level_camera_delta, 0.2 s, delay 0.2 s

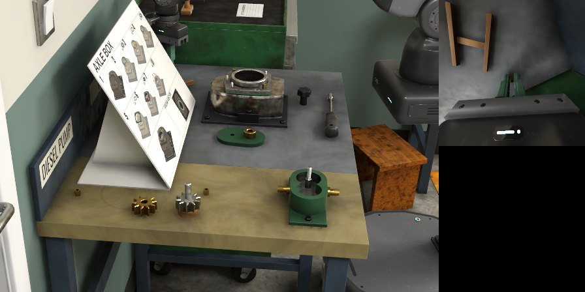R -132 742 1814, 0 100 -1, -85 1 53, 9. Base. Camera 1608, 1 48 88, 100 -2 0

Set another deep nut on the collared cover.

R500488500500500500491 B500500500
